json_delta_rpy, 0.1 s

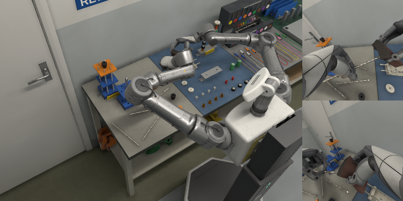R 670 2 222, -27 69 -67, 92 40 4, 36, tips 13 19 135, 25 73 136, 7 71 136, -11 77 132. L 602 102 212, 14 -24 -96, -86 -51 0, 0, tips 18 -43 122, 20 -59 122, 7 -49 68, -11 -47 60. Base. Camera -316 825 1362, 52 -34 -78, -54 -84 1

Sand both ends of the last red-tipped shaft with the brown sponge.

{"right": {"position": {"x": -5.4, "y": -3.6, "z": 0.0}, "grip": 0.21}, "left": {"position": {"x": -0.4, "y": -0.4, "z": 0.3}}}
